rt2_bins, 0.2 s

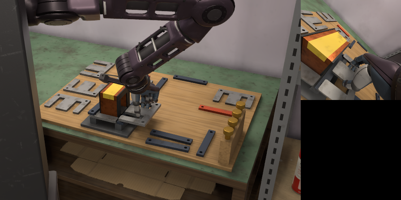R 243 -360 67, 0 0 -100, 84 -54 0, 34, tips 12 17 104, 20 64 105, 6 64 105, -9 36 47, -18 35 43. Base. Camera -756 -202 700, 85 -15 -51, -17 -98 1

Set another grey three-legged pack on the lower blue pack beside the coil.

0 132 133 126 130 126 128 196 128 128 128 128 128 128 128 128 128 128 128 128 128 128 128 128 128 128
